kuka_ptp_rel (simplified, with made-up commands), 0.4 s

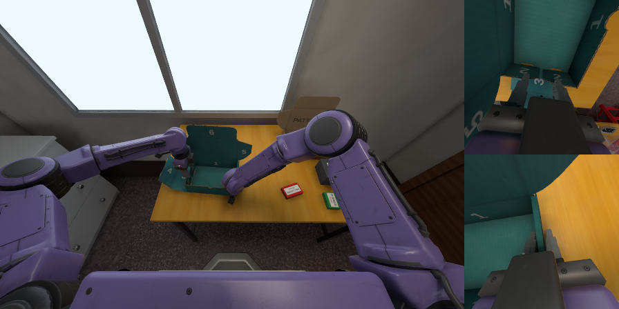R joints 108 -4 37 101 -106 -60 143, 506 -26 792, 58 -8 -81, -8 -100 5, 19. L joints 88 46 74 97 -68 -86 -19, 513 206 841, 1 -1 -100, -100 9 -1, 50. Torso joints 746. Base. Head 0 52. Camera 121 -1 1455, 62 0 -79, 0 -100 0

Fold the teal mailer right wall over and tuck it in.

R: PTP_REL {A1 0.63, A2 -0.91, A3 0.54, A4 -1.44, A5 7.28, A6 -0.51, A7 -6.84}
R: GRIP(19.2)
L: PTP_REL {A1 0.19, A2 -0.09, A3 -0.15, A4 -0.14, A5 0.81, A6 -0.36, A7 0.39}
L: GRIP(57.0)
